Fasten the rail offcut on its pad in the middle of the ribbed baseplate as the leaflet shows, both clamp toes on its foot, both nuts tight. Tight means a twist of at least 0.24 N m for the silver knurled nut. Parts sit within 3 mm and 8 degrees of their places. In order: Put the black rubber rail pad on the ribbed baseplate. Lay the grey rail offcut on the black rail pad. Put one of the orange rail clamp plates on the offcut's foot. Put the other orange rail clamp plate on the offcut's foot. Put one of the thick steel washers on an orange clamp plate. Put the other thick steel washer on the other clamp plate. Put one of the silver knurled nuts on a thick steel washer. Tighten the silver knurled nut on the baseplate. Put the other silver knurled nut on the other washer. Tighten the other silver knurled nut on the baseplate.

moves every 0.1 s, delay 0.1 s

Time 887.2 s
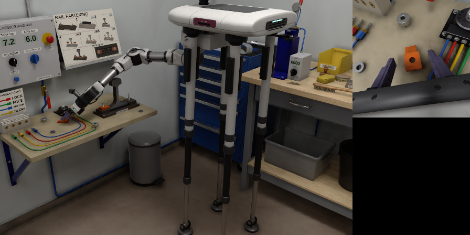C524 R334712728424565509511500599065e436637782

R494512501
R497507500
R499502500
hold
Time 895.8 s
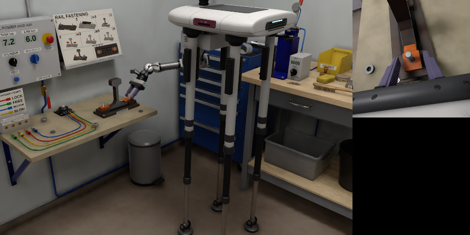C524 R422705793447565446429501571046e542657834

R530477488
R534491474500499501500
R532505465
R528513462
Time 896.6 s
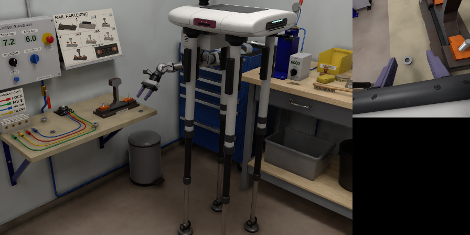C524 R443703773446564445429500570059e561654827

R500508493
R500503498
hold
hold
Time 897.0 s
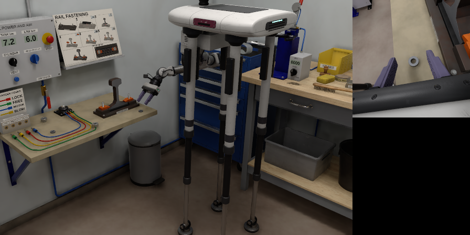C524 R444707769447564445429500570059e561655827

R498508498500500501485
R497516496
R496520495e494515498
R495521495
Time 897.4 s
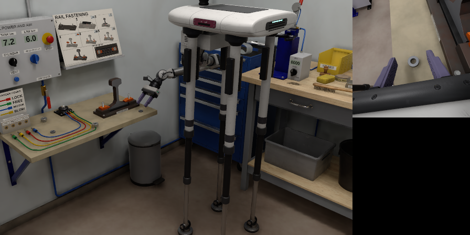C524 R443711768446564445429500570054e560657827

R495518495
R496513496
R498507497
hold
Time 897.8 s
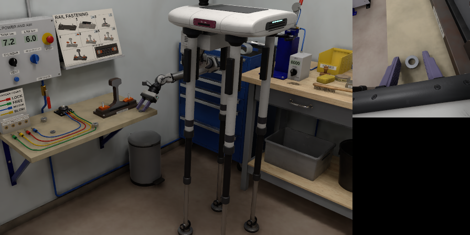C524 R441718766446564445429500570044e557663827

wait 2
R500500500500500500460
R500500500500500500460
R500500500500500500460
hold
R500500500500500500460
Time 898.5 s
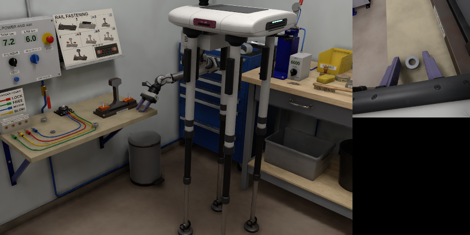C524 R441718766446564445429500570044e556663827

R500500500500500500472
hold
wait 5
R500490501
R499480502
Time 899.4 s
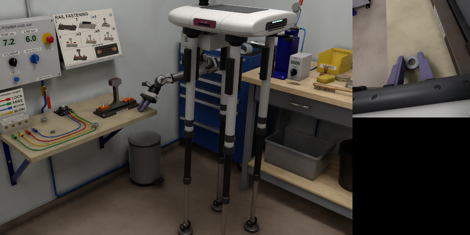C524 R441718766446564445429500570026e556663827

R496473510
R492470520
R489472531e498488504
R487476538e497493503
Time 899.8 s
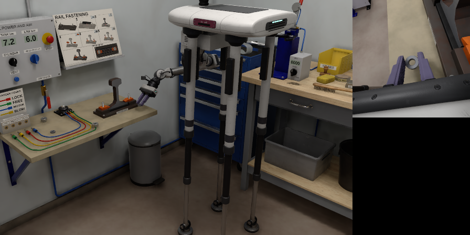C524 R439708770446564445429500570026e556657829

R485477541500500500500e494495504
R483478540e490494506
R481481536500501500500e486497506
R480486531e484497507
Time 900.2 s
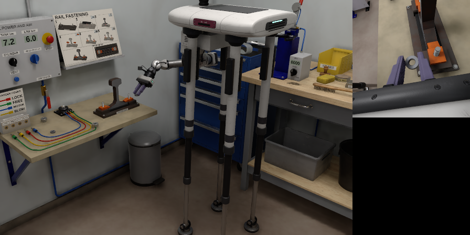C524 R433697787446564445428500570026e554654831

R483495520e484499506
R486502510e487502504
R492503503
hold
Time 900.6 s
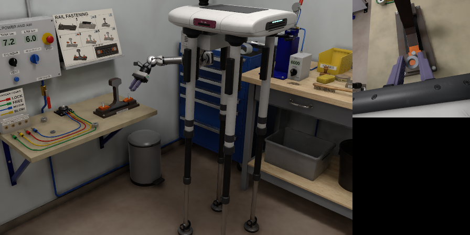C524 R425694796446564445429500570026e547654833

hold
hold
R494501494
R488503488
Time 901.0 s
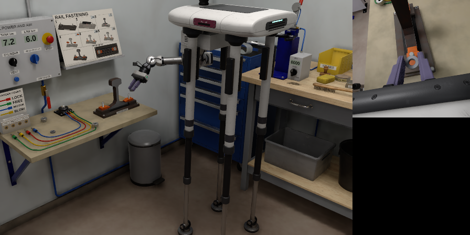C524 R425695796446564446429500571026e547654833

R488505487
R492506491
R496507496499500500500
R499510499
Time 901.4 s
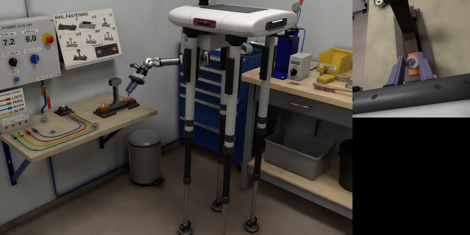C524 R421696792446564446429500570026e542654834

R500513500
R500515500
R500515500
R500514500
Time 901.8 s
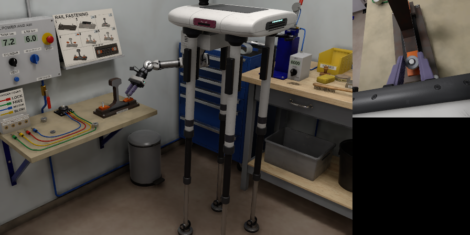C524 R420702791446564445429501570026e541657834

R501509500
hold
hold
hold
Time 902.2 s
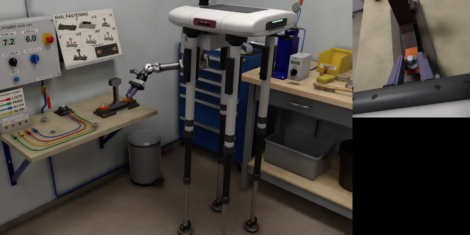C524 R420705791446564445429500570026e542659833

R500501500500500500513
hold
hold
hold
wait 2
